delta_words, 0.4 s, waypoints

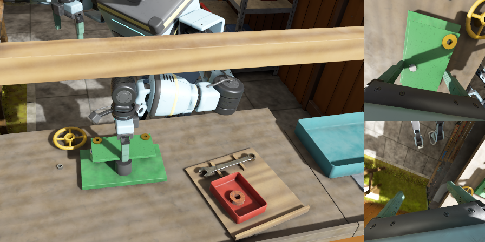R -335 725 1349, 0 100 0, 78 0 -63, 110. L -98 875 937, -1 100 0, -23 0 97, 99. Base. Camera 1848, 6 63 77, 100 -10 0

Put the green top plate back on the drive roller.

R away 1 L down 6 tipaway 0 close 10 B500500500
